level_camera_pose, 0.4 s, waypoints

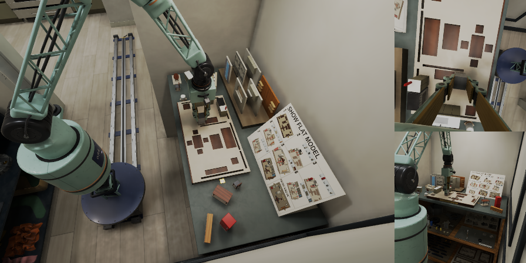R 12 861 648, 0 100 0, -98 0 -20, 35. Base. Camera 949, -1 84 54, 100 1 0
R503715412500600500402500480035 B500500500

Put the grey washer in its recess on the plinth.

R503717412500600500402500480025
